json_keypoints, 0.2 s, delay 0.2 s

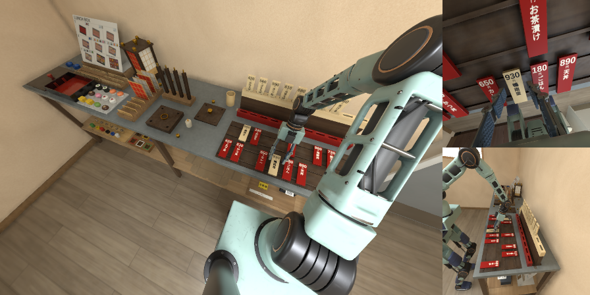R 416 30 57, -35 0 -94, 1 -100 0, 55. Base. Camera -16 161 718, 49 20 -85, 38 -92 0
{"arm": {"points": [457.8, 30.0, 169.7, 415.5, 67.4, 57.4, 416.1, -7.4, 57.2]}, "base": [0.0, 0.0, 0.000]}

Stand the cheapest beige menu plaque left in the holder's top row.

{"arm": {"points": [456.9, 30.8, 146.2, 414.7, 68.2, 33.8, 415.4, -6.7, 33.6]}, "base": [0.0, -0.1, 0.000]}
